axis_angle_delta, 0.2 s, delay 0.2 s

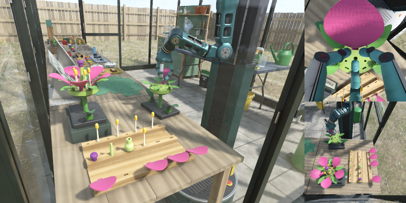R 274 -170 195, -1 -1 -100, -12 99 0, 21, tips 0 -19 152, 16 9 153, -17 10 153. Base. Camera 922 647 509, -53 -74 -41, -83 56 4

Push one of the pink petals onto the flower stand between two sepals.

position: -0.1 -0.2 0.0; rotation: 0.49 -0.87 0.00 0.6; gripper: 0.6; thumb: 0.0 0.8 0.0; index: -0.7 -0.4 0.0; middle: 0.7 -0.4 0.0
